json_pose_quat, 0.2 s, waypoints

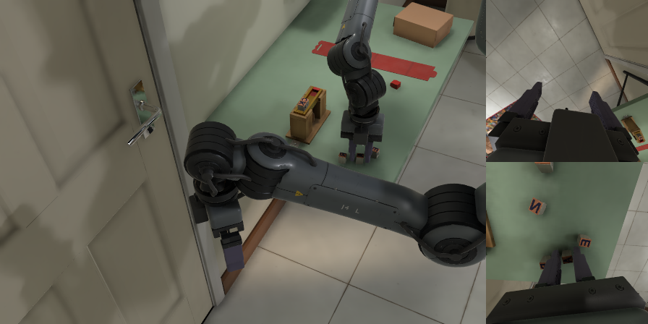R 173 -322 825, -1 0 -100, -87 50 0, 26. L 564 -14 1054, 0 0 -100, 0 -100 0, 94. Base. Camera 616 544 1806, -12 -69 -72, -96 26 -9
{"right": {"position": [0.173, -0.322, 0.825], "rotation": [0.003, 0.500, -0.866, -0.001], "gripper": 0.026}, "left": {"position": [0.564, -0.014, 1.054], "rotation": [0.000, 1.000, 0.000, 0.000], "gripper": 0.094}, "base": [0.000, 0.000, 0.000]}

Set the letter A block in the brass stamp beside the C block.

{"right": {"rotation": [0.002, 0.497, -0.868, -0.001], "gripper": 0.000}, "left": {"position": [0.563, -0.014, 1.054]}}
